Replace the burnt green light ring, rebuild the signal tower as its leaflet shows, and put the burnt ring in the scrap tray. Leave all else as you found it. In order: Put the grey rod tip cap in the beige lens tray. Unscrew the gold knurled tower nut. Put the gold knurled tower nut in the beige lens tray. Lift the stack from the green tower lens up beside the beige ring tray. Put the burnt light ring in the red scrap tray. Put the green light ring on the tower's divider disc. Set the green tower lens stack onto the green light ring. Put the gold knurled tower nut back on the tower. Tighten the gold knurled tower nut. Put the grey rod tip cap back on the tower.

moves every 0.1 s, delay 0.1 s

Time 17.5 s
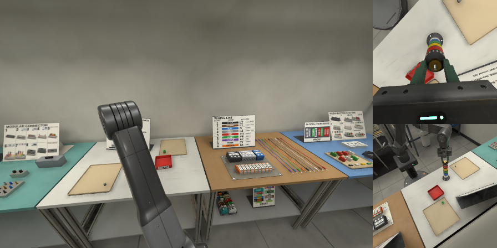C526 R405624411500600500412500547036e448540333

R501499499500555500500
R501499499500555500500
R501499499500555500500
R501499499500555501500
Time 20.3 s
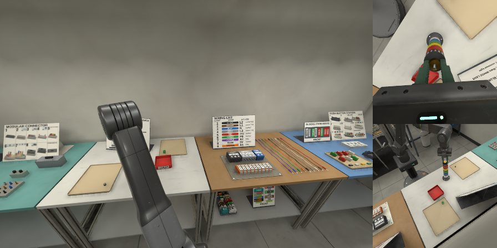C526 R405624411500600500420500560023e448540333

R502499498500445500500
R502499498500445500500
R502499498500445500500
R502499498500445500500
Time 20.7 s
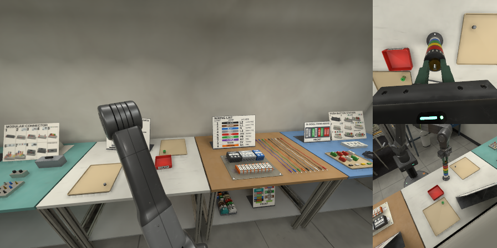C526 R405624411500600500404500470023e448540333

R502499498500445500500
R502499498500446500500
R502499498500446500500
R502499499500445500500
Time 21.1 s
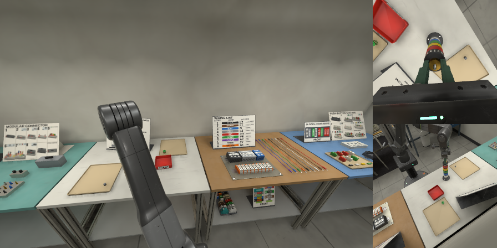C526 R405624411500600500457500409023e448540333

R502499499500445500500
R502499499500445500500
R502499499500445500500
R502499499500445500500
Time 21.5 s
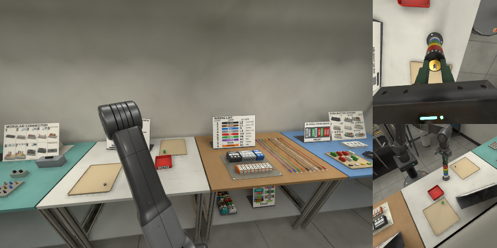C526 R405624411500600500539500408023e448540333

R502499499500445500500
R502499499500446500500
R502499499500446500500
R502499499501445500500
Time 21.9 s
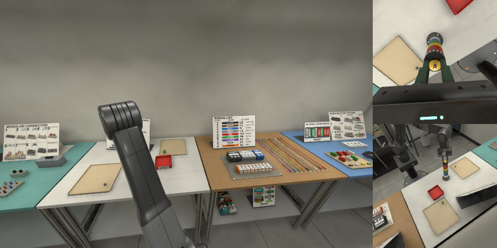C526 R405624411500600500594500466023e448540333

R502499499501450500500
R502499499500459500500
R502499499500472500500
R502499499500487500500
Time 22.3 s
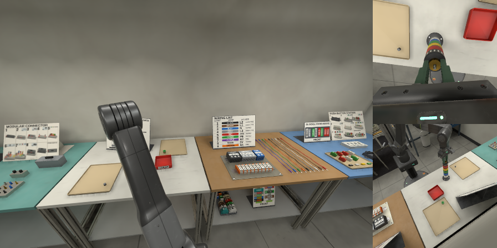C526 R405624411500600500592500539023e448540333

hold
hold
R501499499500501500514
R501499499500501500513
R502499499500500500500
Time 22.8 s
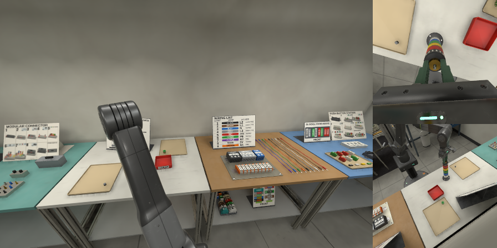C526 R405624411500600500587500549023e448540333

hold
R501499499
hold
R501499499500503500500
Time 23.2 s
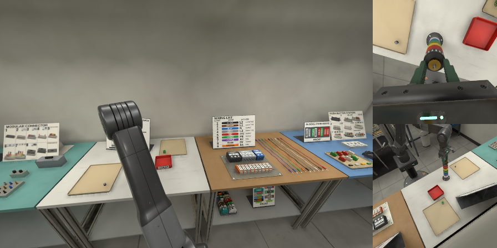C526 R405624411500600500587500549036e448540333

R501499499500514500500
R501499499500528500500
R501499499500542500500
R501499499500551500500
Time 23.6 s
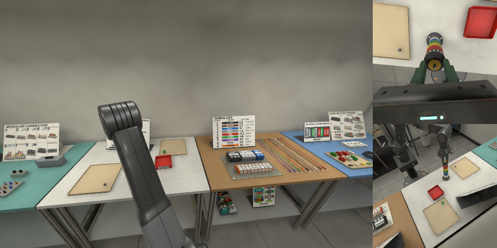C526 R405624411500600500596500529036e448540333

R501499499500554500500
R501499499500554500500
R501499499500554500500
R502499499500555500500
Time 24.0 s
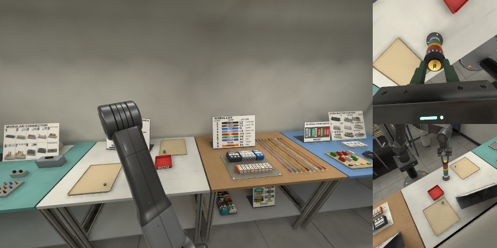C526 R405624411500600500582500443036e448540333

R502499499500555500500
R501499499500555500500
R501499499500555500500
R501499499500555500500
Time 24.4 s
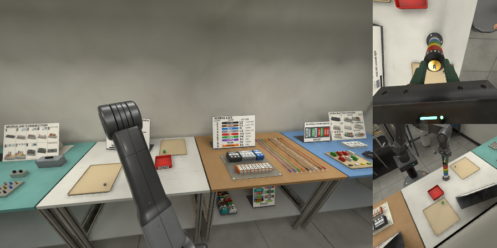C526 R405624411500600500513500401036e448540333

R501499499500554500500
R501499499500554500500
R501499499500555500500
R501499499500555500500
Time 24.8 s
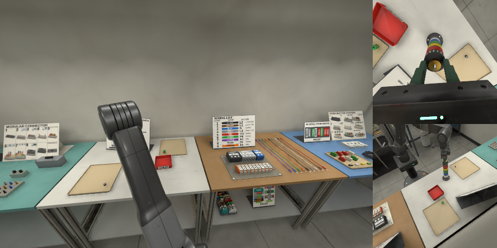C526 R405624411500600500435500424036e448540333

R501499499500555500500
R501499499500555500500
R501499499500554500500
R501499499500554500500
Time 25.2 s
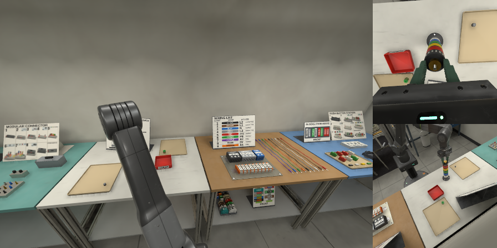C526 R405624411500600500400500497036e448540333

R502499499500555500500
R502499499500555500500
R501499499500555500500
R501499499501555500500
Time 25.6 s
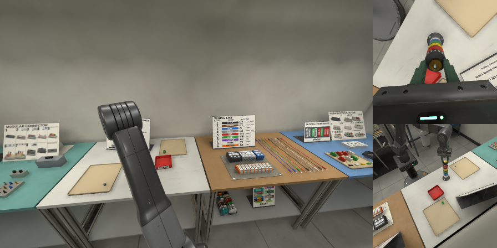C526 R405624411500600500431500572036e448540333

R501499499501554500500
R501499499500554501500
R501499500500555501500
R501499500500554500500
